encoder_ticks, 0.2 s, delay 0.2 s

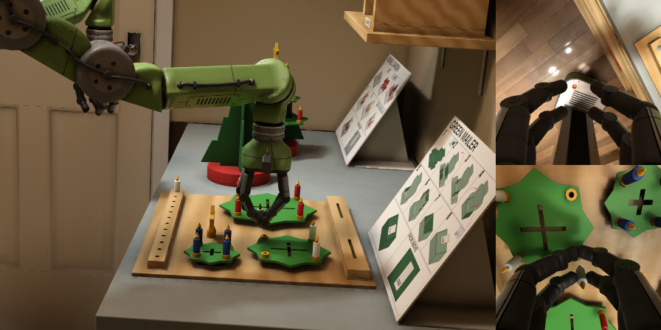R joints 14 15 32 45 143 113 -19, 565 -313 79, 0 1 -100, -85 53 1, 0, tips 18 -7 146, 18 6 146, -18 16 147, -18 -9 147. L joints 0 -30 76 66 121 146 -129, 440 200 194, -1 1 -100, 35 -94 -1, 26, tips 18 21 146, 18 -21 147, -18 -21 147, -18 21 147. Torso joints 819. Base. Camera -269 -1545 578, 52 81 -26, 85 -53 6
2203,2217,2415,2565,3676,3338,1834,0,18,-7,146,18,6,146,-18,16,147,-18,-9,147,2050,1706,2910,2798,3426,3708,586,26,18,21,146,18,-21,147,-18,-21,147,-18,21,147,819,0,0,2048

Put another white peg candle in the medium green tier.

2215,2230,2403,2557,3681,3322,1829,0,18,-5,145,18,2,145,-18,10,145,-18,-3,145,2050,1706,2911,2797,3426,3708,586,26,18,21,146,18,-21,147,-18,-21,147,-18,21,147,819,0,0,2048
